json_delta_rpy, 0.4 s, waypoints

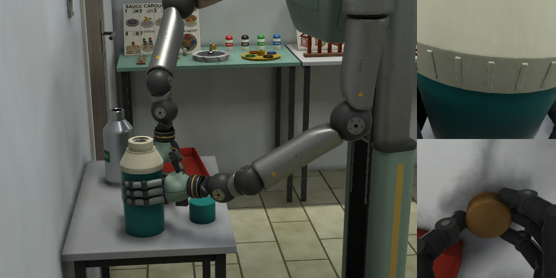R 487 -146 47, 3 2 -100, 95 31 4, 41, tips 0 -28 144, 23 20 146, 0 31 147, -23 20 146. L 583 3 127, 81 -58 -9, -59 -81 0, 95, tips 0 58 145, 23 -54 147, 0 -55 147, -23 -55 147. Base. Camera 838 1660 801, -25 -92 -31, -96 26 -2

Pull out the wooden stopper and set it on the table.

{"right": {"position": {"x": 0.1, "y": 0.3, "z": 1.2}, "grip": 0.35, "thumb": {"thumb_x": 0.0, "thumb_y": -2.0, "thumb_z": -0.4}, "index": {"index_x": 0.0, "index_y": 2.6, "index_z": 0.0}, "middle": {"middle_x": 0.0, "middle_y": 1.9, "middle_z": -0.2}, "ring": {"ring_x": 0.0, "ring_y": 2.5, "ring_z": 0.1}}, "left": {"position": {"x": -0.2, "y": 0.1, "z": 0.1}, "grip": 0.63, "thumb": {"thumb_x": 0.0, "thumb_y": -35.0, "thumb_z": -1.0}, "index": {"index_x": 0.0, "index_y": 20.4, "index_z": 0.1}, "middle": {"middle_x": 0.0, "middle_y": 21.4, "middle_z": 0.1}, "ring": {"ring_x": 0.0, "ring_y": 20.1, "ring_z": 0.1}}, "base": {"forward": 0.0, "left": 0.1, "turn_left": 0.0}}
